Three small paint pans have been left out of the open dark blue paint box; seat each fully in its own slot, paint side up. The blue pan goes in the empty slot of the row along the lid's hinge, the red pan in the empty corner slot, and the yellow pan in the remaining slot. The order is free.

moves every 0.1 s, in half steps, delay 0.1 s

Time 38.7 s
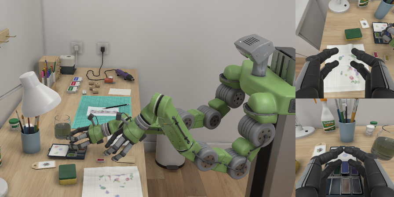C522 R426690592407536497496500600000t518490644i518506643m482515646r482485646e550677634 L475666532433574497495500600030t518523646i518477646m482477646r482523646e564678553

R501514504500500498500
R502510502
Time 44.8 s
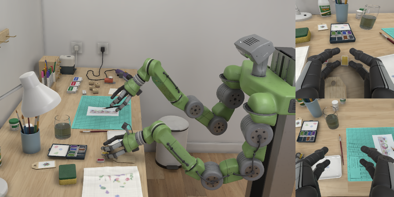C522 R470666648433574497495500600078t518453647i518547647m482547647r482453646e567672662 L466696588411544511512500599020t518518647i518482646m482482646r482518646e582717577

Lt500496500i500504500m500504500r500496500
Lt500496501i500503501m500498501r500502501
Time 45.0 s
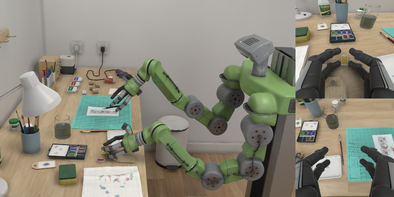C522 R470666648433574497495500600078t518453647i518547647m482547647r482453646e567672662 L466696588411544511513500599017t518516646i518484646m482483646r482517646e582717577

Lt500501500i500499500m500501500r500499500
Lt500498498i500504498m500506498r500494498
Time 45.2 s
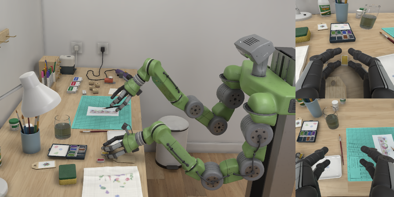C522 R470666648433574497495500600078t518453647i518547647m482547647r482453646e567672662 L466696588411544511513500599012t518514647i518486646m482483647r482517647e582717577

Lt500493497i500510496m500512496r500488496
hold
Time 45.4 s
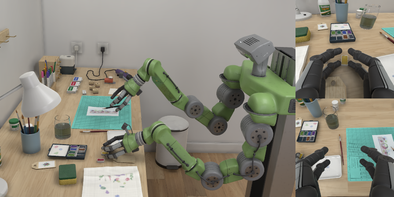C522 R470666648433574497495500600078t518453647i518547647m482547647r482453646e567672662 L466696588411544511513500599011t518514645i518487645m482484646r482516646e582717577

Li500506498
Lt500499500
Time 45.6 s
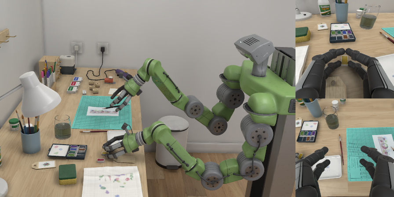C522 R470666648433574497495500600078t518453647i518547647m482547647r482453646e567672662 L466696588411544511513500599000t518508644i518494643m482485646r482515646e582717577

Li500501500
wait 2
L496484499
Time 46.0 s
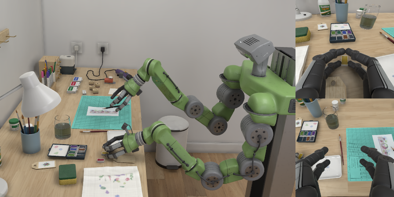C522 R470666648433574497495500600078t518453647i518547647m482547647r482453646e567672662 L466696588411544511513500599000t518508644i518494643m482485646r482515646e582717577

L486466500499498496500
Re482514497 L462454498497494481500
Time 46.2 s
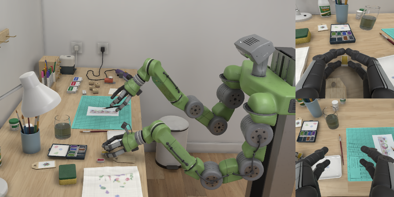C522 R470666648433574497495500600078t518453647i518547647m482547647r482453646e567672662 L465694588411544511512500599000t518508644i518494643m482485646r482515646e581717577

L438450497497490467500
L426460497498488459500
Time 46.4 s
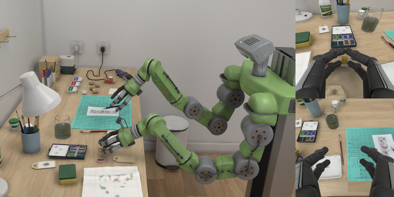C522 R470666648433574497495500600078t518453647i518547647m482547647r482453646e566673662 L460690588415552508510500600000t518508644i518494643m482485646r482515646e574710578

L426474497498486457500
L428482498498486459500
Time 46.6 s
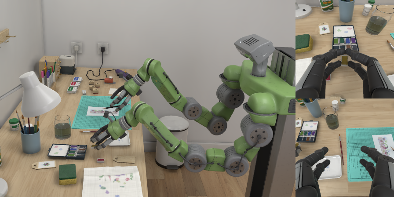C522 R470666648433574497495500600078t518453647i518547647m482547647r482453646e565674662 L451687587424565504505499600000t518508644i518494643m482485646r482515646e562697580

L432492496499488465500
L440502495500490472500
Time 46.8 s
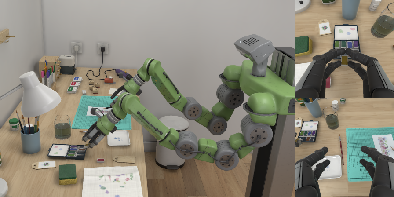C522 R470666648433574497495500600078t518453647i518547647m482547647r482453646e565674662 L443685587435576500500500600000t518508644i518494643m482485646r482515646e552682581

L458512496500494484500
L478514497501498494500
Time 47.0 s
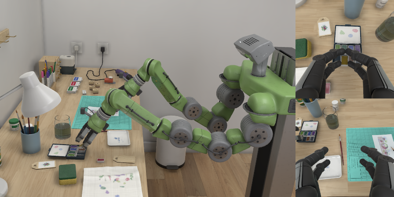C522 R470666648433574497495500600078t518453647i518547647m482547647r482453646e565674662 L437686586442582498496500600000t518508644i518494643m482485646r482515646e545669582

L492510497
hold
